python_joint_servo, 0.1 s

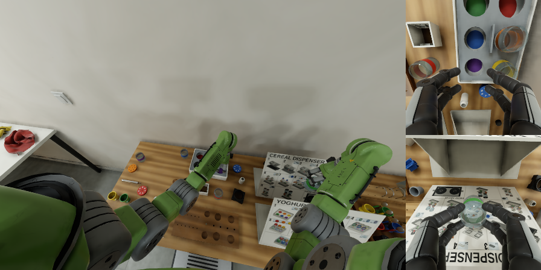R joints 39 -8 77 42 123 144 -9, 430 -478 251, 0 0 -100, -5 100 0, 30, tips 19 -22 146, 18 24 146, -18 23 147, -18 -24 147. L joints -29 17 21 64 135 126 -19, 512 -39 124, 1 0 -100, 100 -5 1, 48, tips 19 32 146, 18 -32 147, -18 -31 147, -18 31 147. Torso joints 814. Base. Camera 110 10 876, 63 10 -77, 16 -99 0
right.servo_j([0.677, -0.133, 1.343, 0.730, 2.147, 2.512, -0.150])
right.gripper.move(0.030)
right.move_thumb(0.019, -0.022, 0.146)
right.move_index(0.018, 0.024, 0.146)
right.move_middle(-0.018, 0.023, 0.147)
right.move_ring(-0.018, -0.024, 0.147)
left.servo_j([-0.502, 0.300, 0.360, 1.118, 2.360, 2.206, -0.325])
left.gripper.move(0.048)
left.move_thumb(0.019, 0.032, 0.146)
left.move_index(0.018, -0.032, 0.147)
left.move_middle(-0.018, -0.031, 0.147)
left.move_ring(-0.018, 0.031, 0.147)
torso.move(0.814)
base.move(0.000, 0.000, 0.000)

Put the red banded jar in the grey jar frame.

right.servo_j([0.676, -0.131, 1.340, 0.730, 2.148, 2.510, -0.148])
right.gripper.move(0.015)
right.move_thumb(0.019, -0.012, 0.143)
right.move_index(0.019, 0.006, 0.140)
right.move_middle(-0.017, 0.006, 0.140)
right.move_ring(-0.017, -0.005, 0.140)
left.servo_j([-0.561, 0.120, 0.441, 1.265, 2.296, 2.307, -0.332])
left.move_thumb(0.018, 0.033, 0.146)
